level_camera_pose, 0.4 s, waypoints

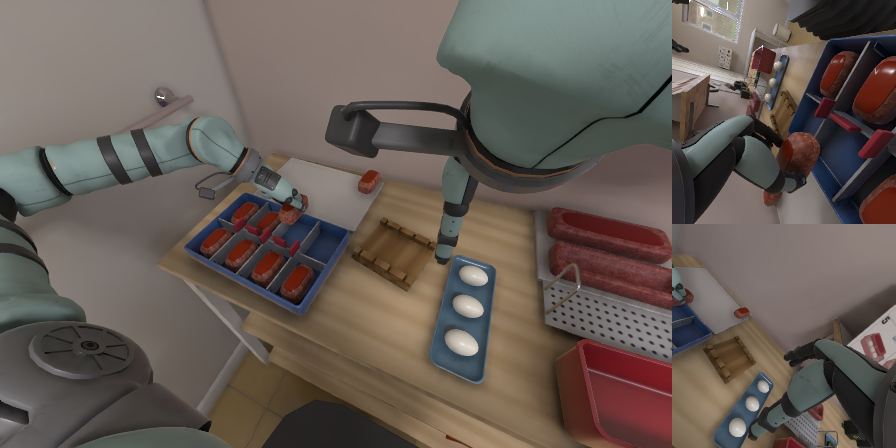R 104 189 178, 0 100 0, 43 0 90, 81, tips 13 -10 103, 18 89 104, 3 90 105. L -113 385 406, 19 91 36, -89 0 46, 21, tips 13 -15 104, 13 -60 105, 5 -37 54. Base. Head 26 41. Camera 491, -4 74 67, 100 6 0
R526547295500600500543500590081t500500500i500500500m500500500 L472596352519591536411500546021t500500500i500500500m500500500 B500500500 E500500

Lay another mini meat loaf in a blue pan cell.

L469603348519592535412501547007t500494499i501506499 B500500501 E500498
